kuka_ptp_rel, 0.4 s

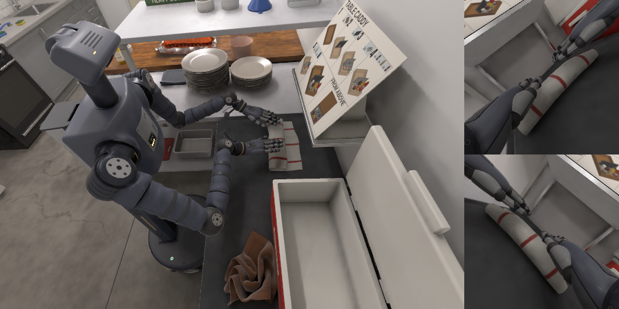R joints 44 16 -76 102 -10 -74 72, 547 46 35, 39 6 -92, 90 17 39, 28, tips 55 104 75, 26 140 101, 5 153 102, -18 145 97, -39 123 85. L joints 9 19 1 103 48 -58 -31, 575 220 35, 34 -20 -92, -78 48 -40, 30, tips 56 -104 74, 27 -144 96, 5 -153 102, -18 -145 97, -40 -123 85. Torso joints 760. Base. Camera 407 -580 848, 0 62 -78, 99 -11 -9

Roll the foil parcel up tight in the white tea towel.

R: PTP_REL {A1 -0.15, A2 -0.08, A3 -0.06, A4 -0.57, A5 -0.21, A6 0.51, A7 0.16}
R: GRIP(28.4)
L: PTP_REL {A1 0.05, A2 -0.08, A3 -0.12, A4 -0.60, A5 0.12, A6 0.43, A7 -0.42}
L: GRIP(30.2)
